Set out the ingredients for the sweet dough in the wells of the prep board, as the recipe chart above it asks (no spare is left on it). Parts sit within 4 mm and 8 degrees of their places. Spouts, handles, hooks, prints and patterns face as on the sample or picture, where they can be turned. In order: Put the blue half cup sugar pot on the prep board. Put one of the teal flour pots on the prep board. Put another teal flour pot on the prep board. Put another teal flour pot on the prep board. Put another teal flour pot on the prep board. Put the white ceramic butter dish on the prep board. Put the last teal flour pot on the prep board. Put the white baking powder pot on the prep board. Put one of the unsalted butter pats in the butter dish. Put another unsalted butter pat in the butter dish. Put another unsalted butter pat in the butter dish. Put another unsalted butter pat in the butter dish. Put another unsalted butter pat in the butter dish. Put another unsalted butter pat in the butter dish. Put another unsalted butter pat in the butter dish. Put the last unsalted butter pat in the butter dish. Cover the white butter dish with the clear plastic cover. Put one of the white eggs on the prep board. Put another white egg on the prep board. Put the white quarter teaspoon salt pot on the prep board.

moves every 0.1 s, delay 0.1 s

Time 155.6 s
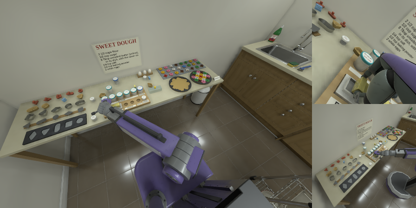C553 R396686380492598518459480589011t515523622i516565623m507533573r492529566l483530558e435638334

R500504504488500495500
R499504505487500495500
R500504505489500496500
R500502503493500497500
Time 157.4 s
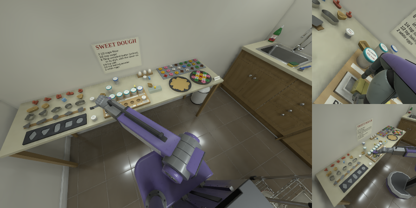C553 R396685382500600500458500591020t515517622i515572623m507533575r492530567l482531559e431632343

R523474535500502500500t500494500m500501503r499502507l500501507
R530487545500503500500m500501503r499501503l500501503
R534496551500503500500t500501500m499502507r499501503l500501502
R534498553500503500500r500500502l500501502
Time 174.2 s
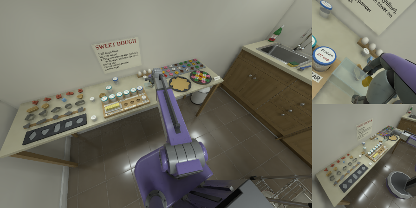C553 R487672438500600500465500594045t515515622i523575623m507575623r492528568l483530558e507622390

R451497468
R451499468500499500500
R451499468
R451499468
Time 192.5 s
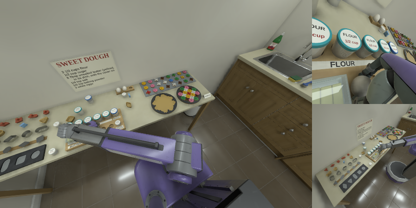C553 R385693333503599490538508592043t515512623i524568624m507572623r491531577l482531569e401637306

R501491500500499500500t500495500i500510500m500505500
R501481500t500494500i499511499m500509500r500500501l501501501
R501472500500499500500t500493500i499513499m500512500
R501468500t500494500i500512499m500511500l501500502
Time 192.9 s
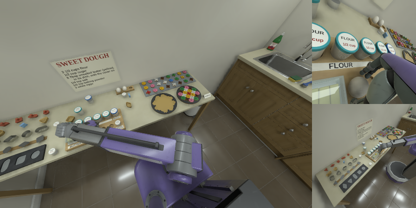C553 R385688333503599490537508593057t515507623i524579624m507579623r491531577l482532569e401634306

R501477500t500497499i500508499
Rt500500499
Rt500502500l500501501
Rt500502500
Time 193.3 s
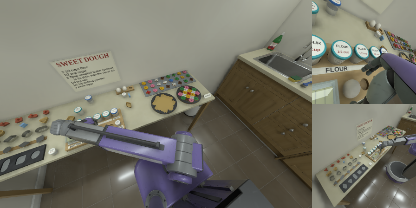C553 R385681333503599490537508593070t515503622i524588623m507588623r491531578l482532570e401627306

Rt500503500
R502495502t500499500i500503500m500503500
R503488504t500499500
R506482514
R509480527
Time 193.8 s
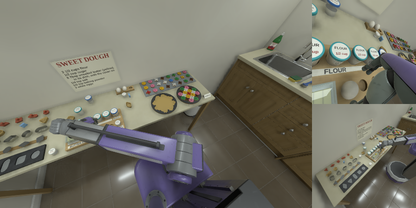C553 R386678335503599490537508593072t515504622i524591623m507591623r491531579l482532570e402624308

R513482541501500500500
R516487549501501500500
R518492554502501501500
R518496555502501501500
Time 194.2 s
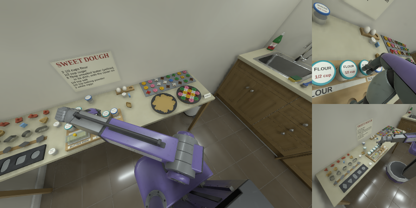C553 R390672351503599490537508592072t515504622i524591622m507591623r491531579l482532570e405620318

R518498556502501501500
R518499555502501500500
R519499556502501500500
R519500556502501501500
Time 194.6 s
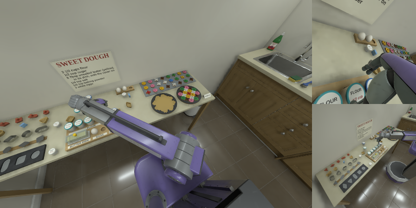C553 R397672373503600492538506592072t515504622i524591622m507591623r491531579l482532570e410620336

R519499555502502501500
R518499555503502501500
R518499555
R518500555503501500500
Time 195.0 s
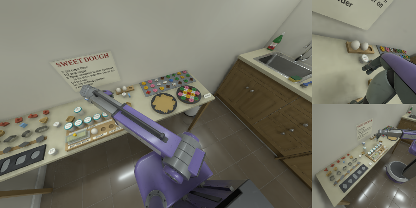C553 R404672398501600495540504591072t515504622i524591622m507591623r491531579l482532570e417620359

R518499554
R518499555502501501500
R519499556502501501500
R518499555503501501500
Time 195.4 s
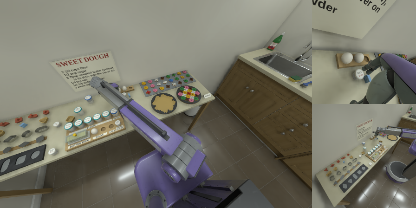C553 R410672417501600496541503591072t515504622i524591622m507591623r491531579l482532570e420620373

R518500554
R518502555502501501500
R517509551502501501500
R515518543502501500500
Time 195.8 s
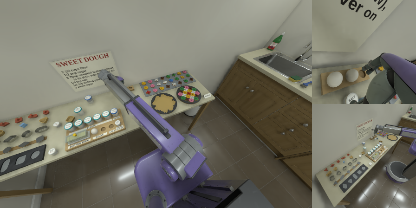C553 R417673438500600498544502590072t515504622i524591622m507591623r491531579l482532570e425621390

R511523530502501500500
R507523517
R503516506
hold
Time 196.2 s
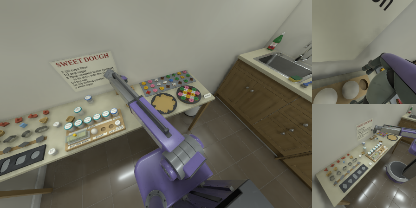C553 R421682448500600500545500590072t515504622i524591622m507591623r491531579l482532570e427629402

R501501499
hold
hold
hold
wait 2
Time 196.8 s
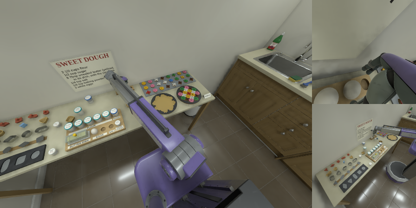C553 R421683448500600500545500590072t515504622i524591622m507591623r491531579l482532570e427631402

R502498499
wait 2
R501499499
hold
R501501499t500502500i500498500m500499500
R500510498t500505500i500495501m500495500
R500520498t500508500i500492500m500492500
R500524498t500510500i500490500m500490500
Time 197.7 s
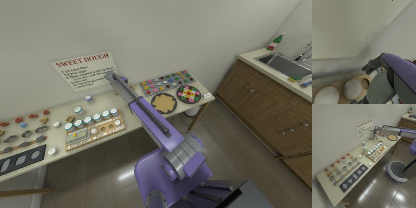C553 R421685448500600500545500589069t515506622i524589623m507590623r491531579l482532570e427632402

R500522499t500509500i500490500m500489500
R500515499t500507500i500490500m500489500
R501509499t500505500i500495500m500495500
Rt500505500i500496500m500496500
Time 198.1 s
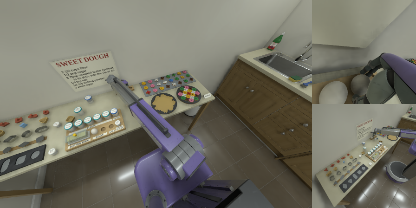C553 R420693448500600500545500589045t515516622i524576623m507576623r491531579l482532570e427640402

Rt500495500i500498500
Rt500499500i500496500m500495499r500500497l501500499
Rt501505498i499494499m499494498r501499496l501499496
Rt501508498i499494499m499494498r501499496l502499496
